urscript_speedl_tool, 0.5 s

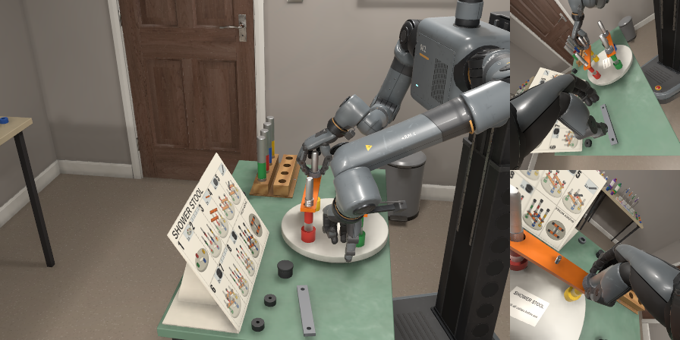R 165 748 1436, 0 100 -1, -98 0 20, 30, tips 17 25 123, 26 70 124, 6 72 124, -14 43 56. L 177 684 950, -1 100 0, 15 0 -99, 49, tips 17 -14 123, 27 -79 125, 6 -79 125, -13 -40 67. Base. Camera 916, -1 46 89, 100 3 0

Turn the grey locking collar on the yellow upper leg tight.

speedl(in_tool([0.001, 0.000, 0.003, 0.00, 0.01, 0.54]), a=5) # right
rq_move(216) # right
set_thumb([0.000, -0.003, 0.000]) # right
set_index([0.000, 0.003, 0.000]) # right
set_middle([0.000, 0.003, 0.002]) # right
set_ring([0.000, 0.000, 0.000]) # right
speedl(in_tool([0.000, 0.000, 0.000, 0.00, 0.00, 0.00]), a=5) # left
rq_move(125) # left
set_thumb([0.000, 0.000, 0.000]) # left
set_index([0.000, 0.000, 0.000]) # left
set_middle([0.000, 0.000, 0.000]) # left
set_ring([0.000, 0.000, 0.000]) # left
set_base([0.000, 0.000, 0.000])
